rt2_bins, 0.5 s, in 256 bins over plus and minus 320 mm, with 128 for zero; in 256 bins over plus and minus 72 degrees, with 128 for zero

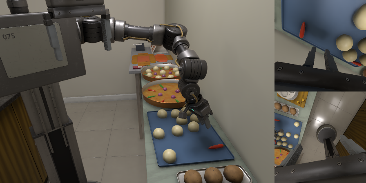R 481 64 487, 0 0 -100, 0 -100 0, 110. L 522 529 80, 19 39 -90, -96 26 -9, 26. Base. Camera 909 -89 578, -74 51 -43, 59 80 -6

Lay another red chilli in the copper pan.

0 128 128 128 128 128 128 0 152 122 127 133 134 113 196 128 128 128
